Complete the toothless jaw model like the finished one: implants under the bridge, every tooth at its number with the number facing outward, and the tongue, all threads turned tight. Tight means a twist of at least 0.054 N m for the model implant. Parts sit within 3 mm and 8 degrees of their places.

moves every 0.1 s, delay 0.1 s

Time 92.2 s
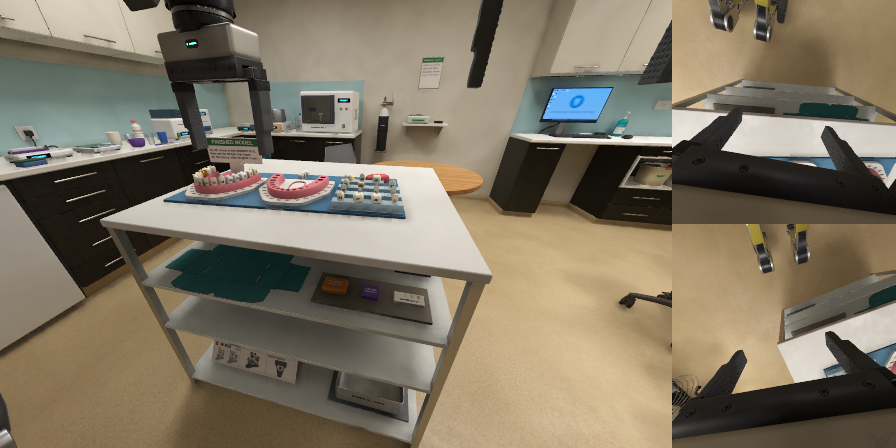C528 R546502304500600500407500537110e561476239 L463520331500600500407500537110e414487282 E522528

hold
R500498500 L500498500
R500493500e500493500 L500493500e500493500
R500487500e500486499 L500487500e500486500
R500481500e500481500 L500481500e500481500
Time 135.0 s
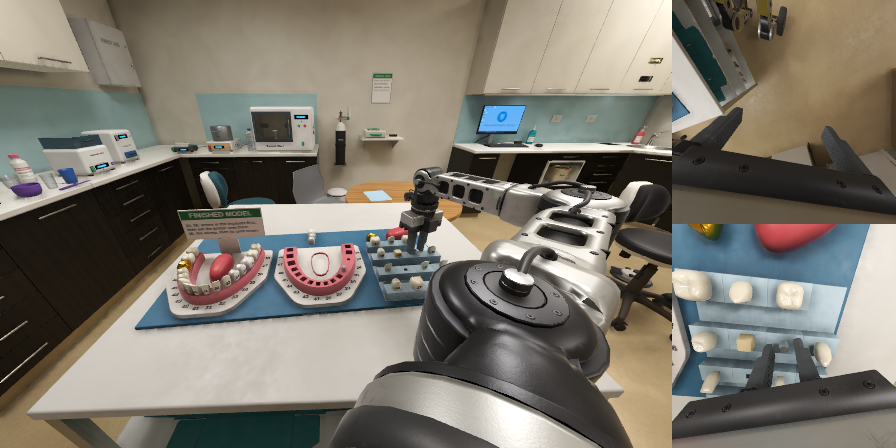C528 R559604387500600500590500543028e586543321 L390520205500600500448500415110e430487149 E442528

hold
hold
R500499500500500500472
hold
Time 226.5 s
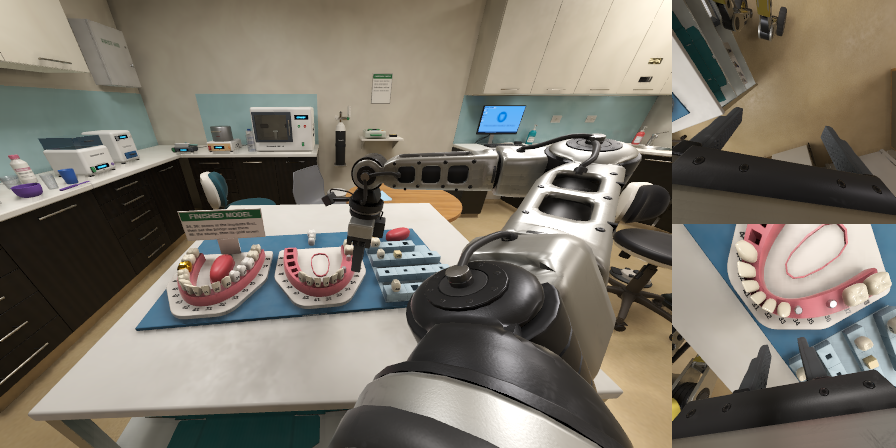C528 R519588353491600500513501599038e586524316 L390520205500600500448500415110e430487149 E442528

R551500496501479504500e524493455
R537503497501484503500e514499470
R520511499500491501500e507503487
R507517500
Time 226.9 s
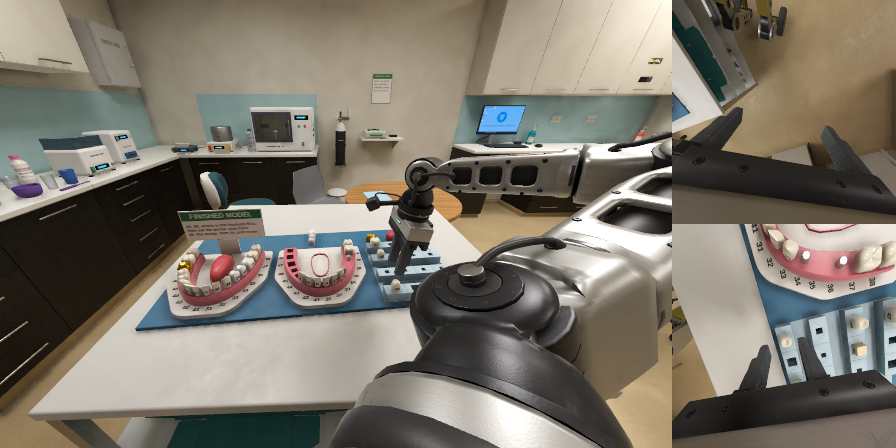C528 R535589351486599499490500600038e593522303 L390520205500600500448500415110e430487149 E442528

R501516501
R500512500
R500506500
hold
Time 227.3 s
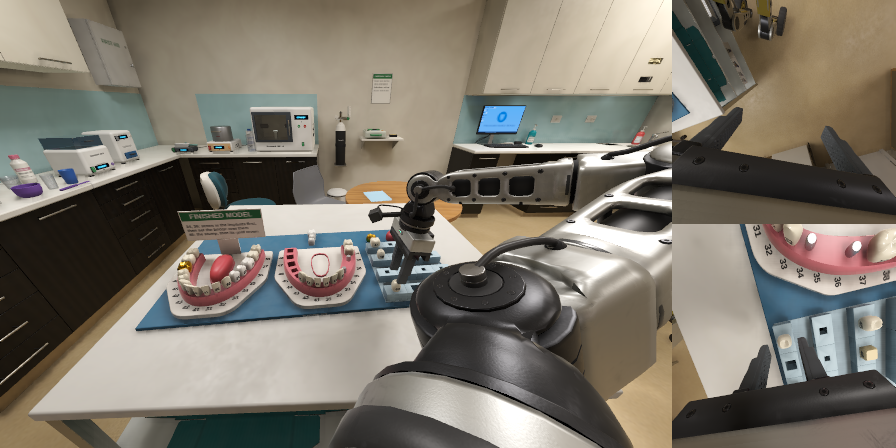C528 R536596351486599498489500599038e593523303 L390520205500600500448500415110e430487149 E442528

hold
R500503500
R500508500
R500516500
R500521500
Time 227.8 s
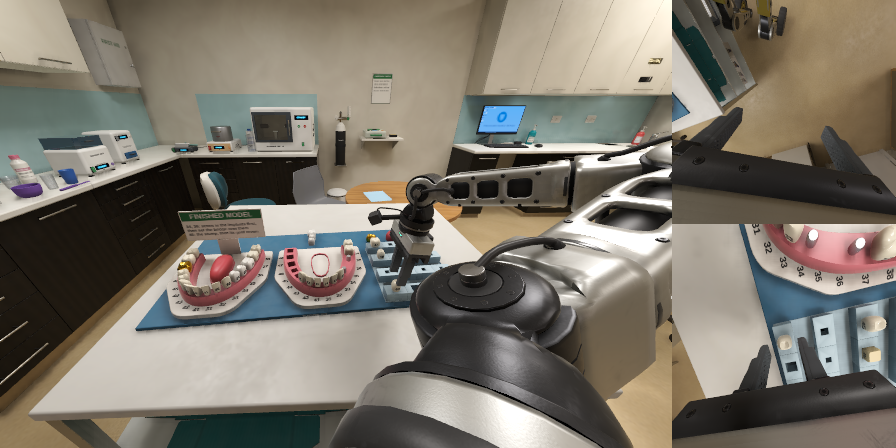C528 R536597351486599498489500599038e593523304 L390520205500600500448500415110e430487149 E442528

R500517500
R500510500
R500505500
hold
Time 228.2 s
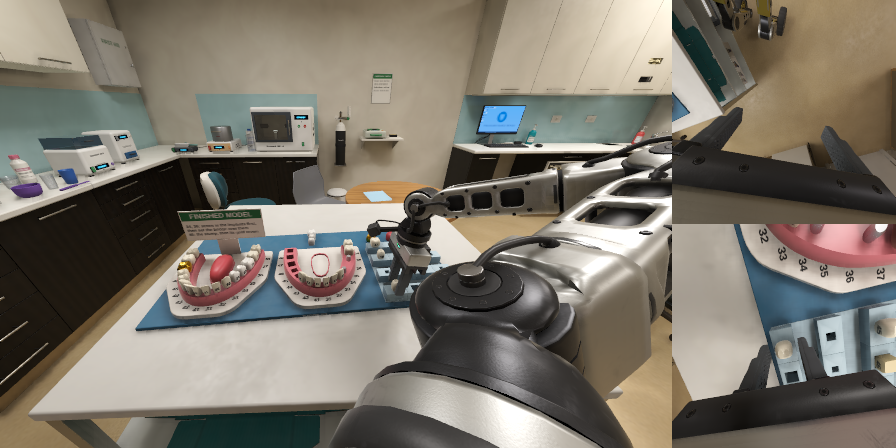C528 R536604351486599498489500599038e592524306 L390520205500600500448500415110e430487149 E442528

hold
R500499500500499500462
hold
R500500500
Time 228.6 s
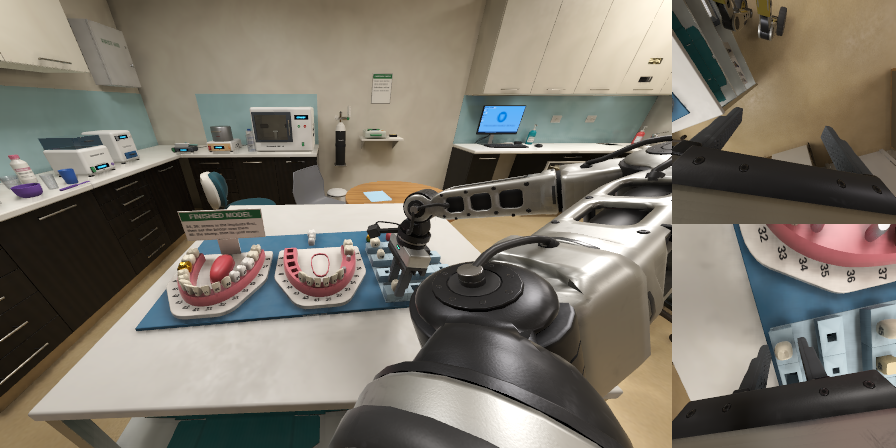C528 R536605351486599498488500599038e592524306 L390520205500600500448500415110e430487149 E442528

hold
hold
hold
R500494500
R500486500
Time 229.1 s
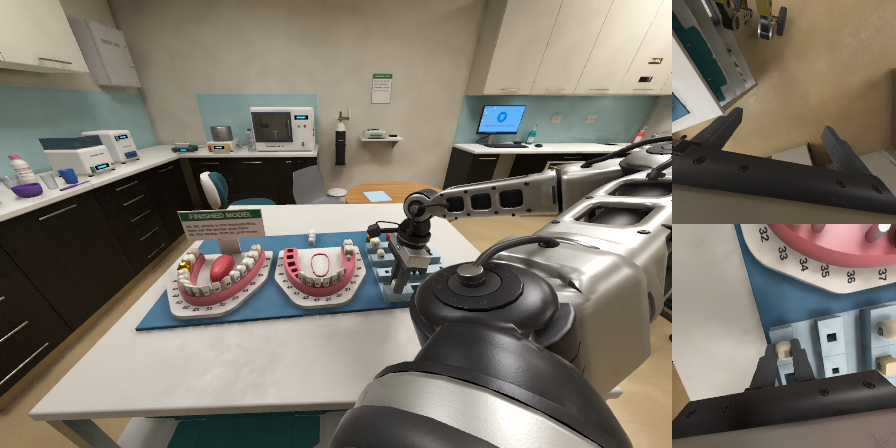C528 R536604351486599498488500599021e592524306 L390520205500600500448500415110e430487149 E442528

R500472500e504499491
R498460500500501500500
R490457501500506500500
R478463503500511499500
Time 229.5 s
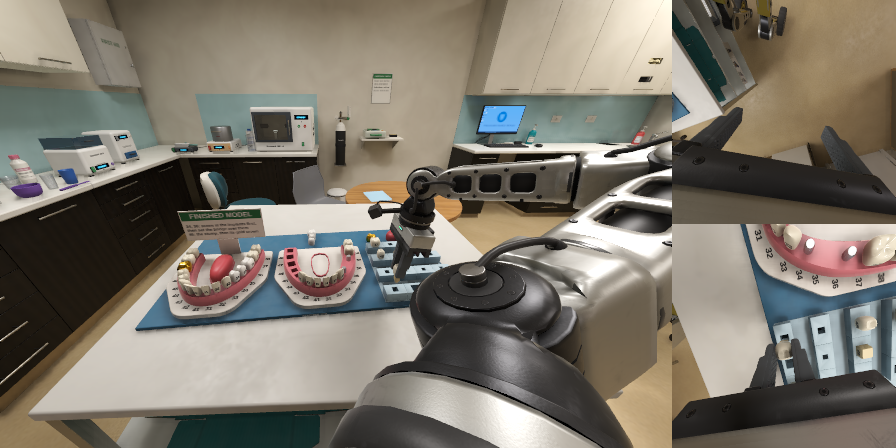C528 R534588352486599499492500600021e593522303 L390520205500600500448500415110e430487149 E442528

R462478506499518499500
R448491508499524499500
R441499509500528499500e471512549
R439501509501529500500
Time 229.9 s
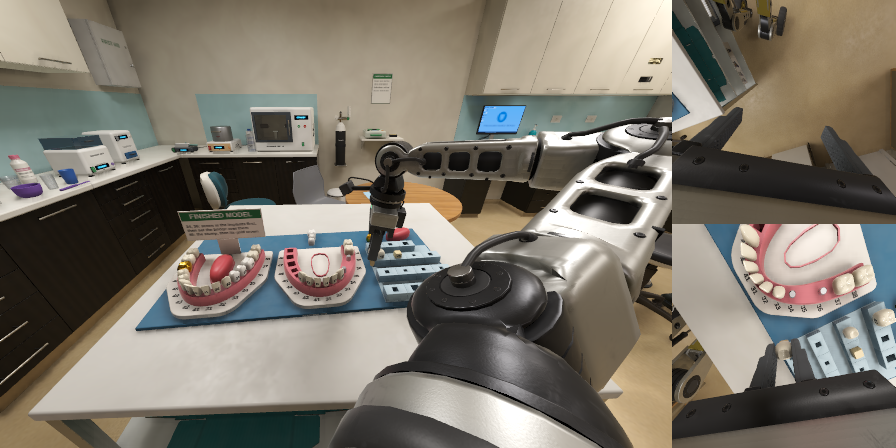C528 R514582355489599503525500597021e584523319 L390520205500600500448500415110e430487149 E442528

R439500509501530501500
R440500510501530501500
R441500509501529501500
R446501508501527501500
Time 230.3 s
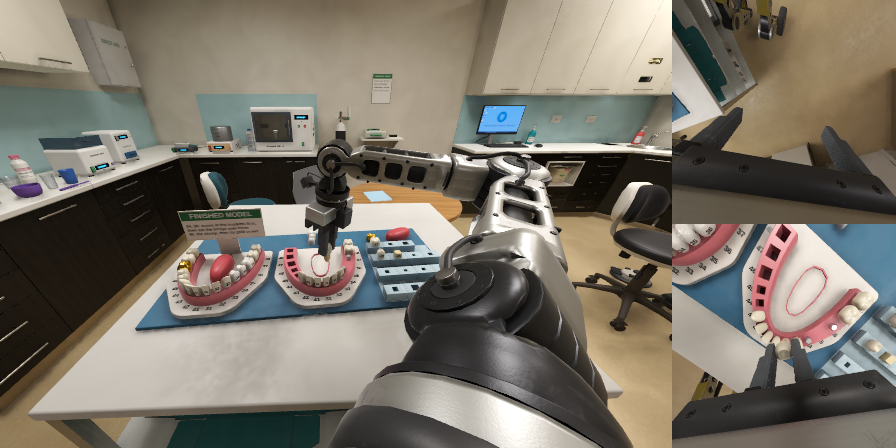C528 R488582358491599508564500577021e562541340 L390520205500600500448500415110e430487149 E442528

R459505505501520501500e455535518
R474509503501512501500e473516508
R488517501500506501500
R496524500
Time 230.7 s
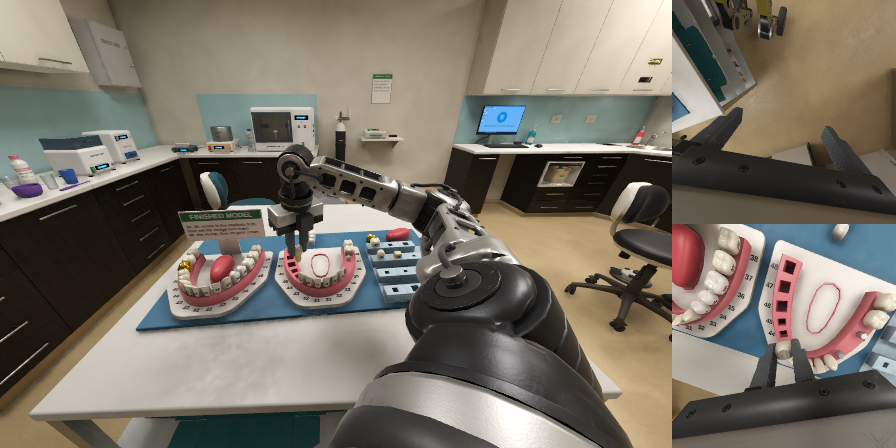C528 R475587360492599511579500561021e549552345 L390521205500600500448500415110e430487149 E442528

R500521500
R500513500
hold
hold
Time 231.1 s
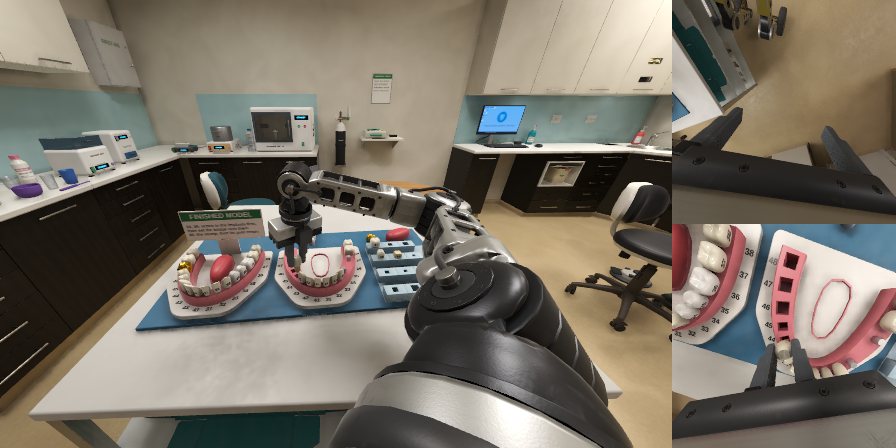C528 R475593360491599511579500561021e550553344 L390521205500600500448500415110e430487149 E442528

hold
R501502499
R501504499
R500509500
R500514500
